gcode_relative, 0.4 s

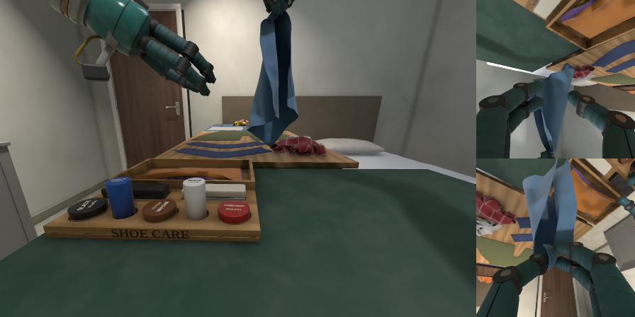R 604 -74 1179, 46 28 -84, -53 85 0, 0, tips 0 -8 145, 12 5 145, -12 6 145. L 516 68 1028, 48 -70 -53, 82 57 -1, 30, tips 0 24 145, 12 -23 147, -12 -23 146. Base. Head 0 15. Camera 193 0 985, 97 0 -26, 0 -100 0

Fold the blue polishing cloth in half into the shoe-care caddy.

T1 G91 G1 X5.5 Y-4.2 Z-0.1 A3.5 B3.0 C-9.0 S0.0
T2 G91 G1 X-1.4 Y-6.1 Z1.1 A-0.5 B-0.5 C1.0 S30.1
